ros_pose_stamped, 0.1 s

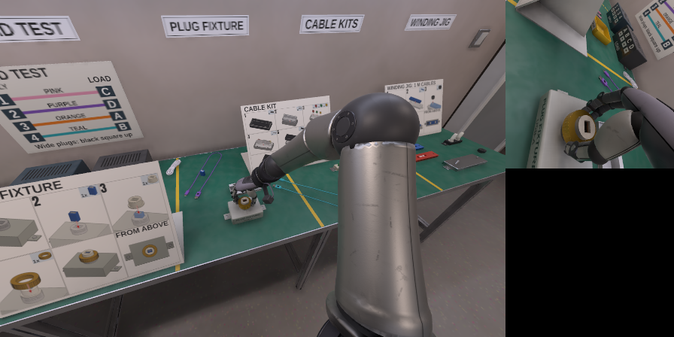R 507 -217 859, 1 0 -100, 72 69 0, 39, tips 13 12 105, 20 64 106, 5 64 105, -8 35 47. Base. Camera 126 -42 1356, 67 -37 -64, -48 -88 0
pose: {position: {x: 0.5069, y: -0.2167, z: 0.8588}, orientation: {x: 0.392, y: 0.920, z: -0.001, w: 0.004}}
gripper: {position: 0.0391}
thumb: {thumb_x: 0.0130, thumb_y: 0.0120, thumb_z: 0.1046}
index: {index_x: 0.0204, index_y: 0.0636, index_z: 0.1056}
middle: {middle_x: 0.0055, middle_y: 0.0639, middle_z: 0.1052}
ring: {ring_x: -0.0083, ring_y: 0.0352, ring_z: 0.0473}
base: {forward: 0.0000, left: 0.0000, turn_left: 0.000}

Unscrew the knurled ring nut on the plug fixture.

pose: {position: {x: 0.5065, y: -0.2174, z: 0.8588}, orientation: {x: 0.106, y: 0.994, z: -0.003, w: -0.001}}
gripper: {position: 0.0244}
thumb: {thumb_x: 0.0138, thumb_y: 0.0320, thumb_z: 0.1012}
index: {index_x: 0.0192, index_y: 0.0553, index_z: 0.1040}
middle: {middle_x: 0.0054, middle_y: 0.0541, middle_z: 0.1024}
ring: {ring_x: -0.0083, ring_y: 0.0360, ring_z: 0.0465}
base: {forward: 0.0001, left: -0.0002, turn_left: 0.000}
